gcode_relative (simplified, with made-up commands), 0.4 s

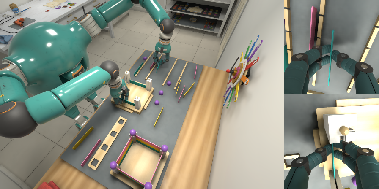R 454 16 58, -1 16 -99, -8 98 16, 0, tips 0 -7 146, 12 9 147, -12 9 146. L 486 366 56, -8 -2 -100, 97 22 -8, 0, tips 0 7 145, 12 -7 147, -12 -7 146. Camera 774 -295 651, -34 51 -79, 85 52 -3

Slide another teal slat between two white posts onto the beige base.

T1 G91 G1 X0.0 Y0.1 Z9.9 A0.0 B0.0 C0.0 S18.5
T1 M100 (thumb) 0.0 -14.7 0.3
T1 M100 (index) 0.0 12.2 0.3
T1 M100 (middle) 0.0 12.2 0.2
T2 G91 G1 X-13.6 Y-44.2 Z58.6 A-0.1 B-0.2 C-1.8 S0.0
